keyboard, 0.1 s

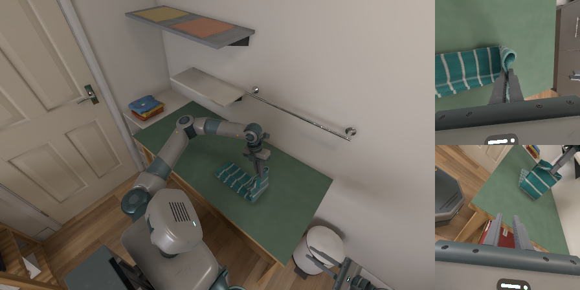R 419 919 230, -55 47 69, 48 -51 72, 26. L 234 833 573, 26 94 -22, 70 -34 -63, 7. Base. Camera 995, 1 73 68, 100 -2 0

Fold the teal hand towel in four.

L> a8 w6 k1 l1 x1
